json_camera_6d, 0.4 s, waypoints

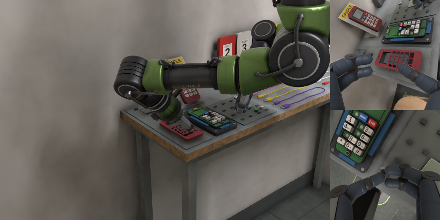R 223 6 1171, -24 88 40, 28 -33 90, 0, tips 0 -9 130, 12 9 131, -12 6 130. L 26 3 1052, 20 11 97, 69 68 -22, 40, tips 0 29 130, 12 -28 131, -12 -28 131. Base. Camera 534, -3 -90 -42
{"right": {"position": [0.223, 0.006, 1.171], "rotation": [-0.930, -0.329, 0.166, 0.278, -0.334, 0.901], "gripper": 0.000, "thumb": [0.000, -0.009, 0.130], "index": [0.012, 0.009, 0.131], "middle": [-0.012, 0.006, 0.130]}, "left": {"position": [0.026, 0.003, 1.052], "rotation": [0.690, -0.721, -0.065, 0.694, 0.685, -0.222], "gripper": 0.040, "thumb": [0.000, 0.029, 0.130], "index": [0.012, -0.028, 0.131], "middle": [-0.012, -0.028, 0.131]}, "base": [0.000, 0.000, 0.000]}

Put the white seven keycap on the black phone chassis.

{"right": {"position": [0.204, 0.004, 1.161], "rotation": [-0.834, -0.032, -0.550, -0.453, -0.529, 0.718], "gripper": 0.000, "thumb": [0.000, -0.007, 0.129], "index": [0.012, 0.006, 0.130], "middle": [-0.012, 0.006, 0.130]}, "left": {"position": [0.026, 0.003, 1.052], "rotation": [0.690, -0.721, -0.065, 0.695, 0.684, -0.222], "gripper": 0.040, "thumb": [0.000, 0.030, 0.130], "index": [0.012, -0.028, 0.131], "middle": [-0.012, -0.028, 0.131]}, "base": [0.000, 0.000, 0.000]}
